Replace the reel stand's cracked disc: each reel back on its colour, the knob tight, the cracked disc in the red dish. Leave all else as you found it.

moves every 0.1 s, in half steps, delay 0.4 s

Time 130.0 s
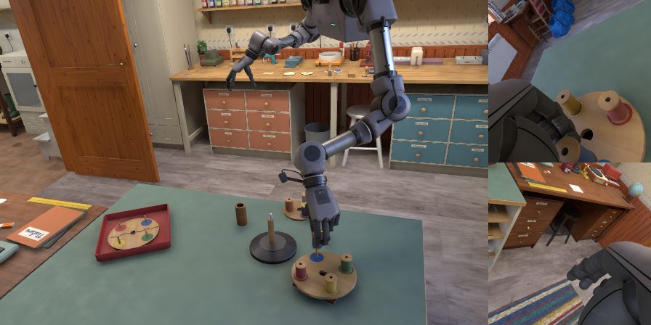C527 R486620694500600500403500477096t515488623i526605624m505606625r484606622l460602603e575573750 L535664459500600500484500599022t516472624i522434625m505435625r488457556l472460551e601600526

L497500500
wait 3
L500508503499500499500
L500516506497500497500
L500520506497500497500
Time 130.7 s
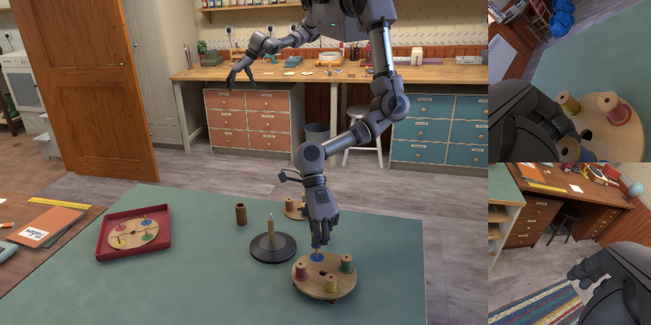C527 R486620694500600500403500477096t515488623i526605624m505606625r484606622l460602603e575573750 L535664459500600500484500599022t516472624i522434625m505435625r488457556l472460551e601600526

L500520503
L500524500
L500530500
L501530501
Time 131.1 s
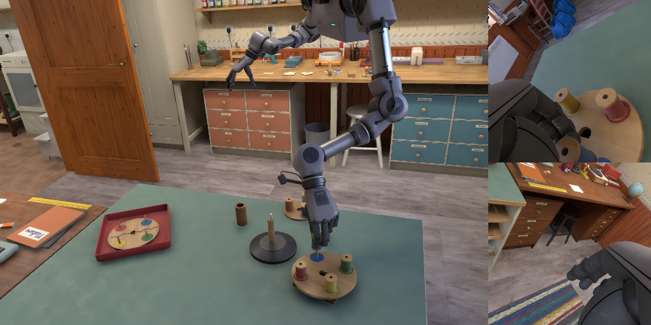C527 R486620694500600500403500477096t515488623i526605624m505606625r484606622l460602603e575573750 L535666460501600498484502599022t516472624i522434625m505435625r488457556l472460551e600601528

L501522501
L500512500t501481494
hold
hold
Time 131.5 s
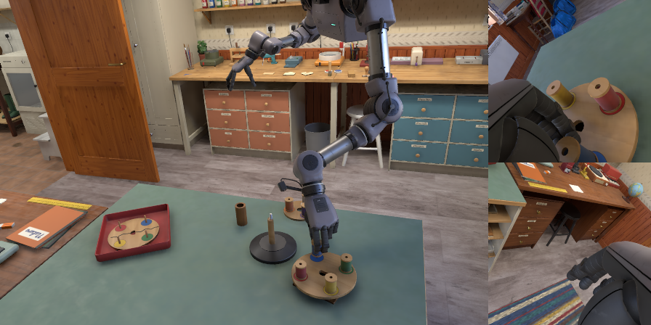C527 R486620694500600500403500477096t515488623i526605624m505606625r484606622l460602603e575573750 L535673460502600498484502599022t516472624i522434625m505435625r488457556l472460551e596603531

hold
Lt501491498i500505499m500504499
Lt501500500i500500501m500501500
Lt500501500i500499500m500499500
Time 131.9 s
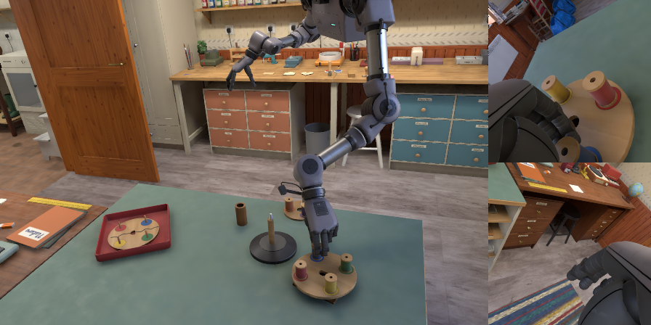C527 R486620694500600500403500477096t515488623i526605624m505606625r484606622l460602603e575573750 L535674461502600498484502599022t515471624i522435625m505435625r488457556l472460551e596603531

hold
Lt500500499i500499499m500499499
Lt500501500m500499500
Lt500505500i500495500m500495500
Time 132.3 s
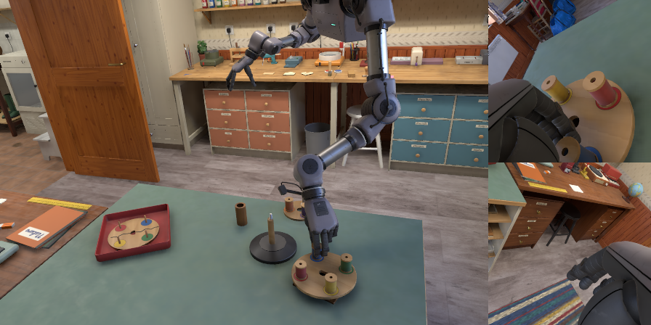C527 R486620694500600500403500477096t515488623i526605624m505606625r484606622l460602603e575573750 L535674460502600498484502599025t515473624i522433626m505434625r488457556l472460551e596603531

Lt500509500i501492500m500491500r500502505l500501504
Lt500509500i501491500m500490500r500501505
Lr500500506l500501504
Lr500501506l500501504
